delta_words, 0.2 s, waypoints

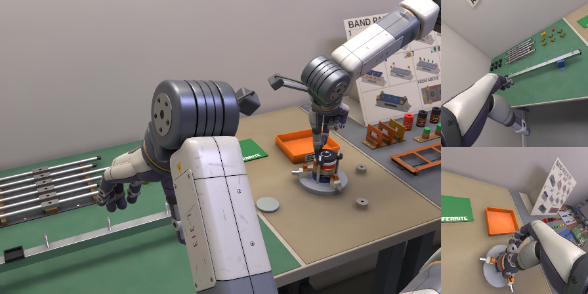R 220 569 1000, 0 100 0, 35 0 94, 17, tips 15 30 124, 23 62 125, 6 62 125, -10 43 56, -22 42 51. L -92 424 544, 0 100 0, 72 0 -70, 96, tips 15 12 123, 21 -106 124, 4 -106 125, -13 -107 122, -28 -104 102. Base. Camera 665, 0 50 86, 100 1 0

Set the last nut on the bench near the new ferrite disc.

R right 1 ccw 28 close 15t499511497i499495499m500495498r500500500l501499501 L right 0 tipaway 0 B500500500
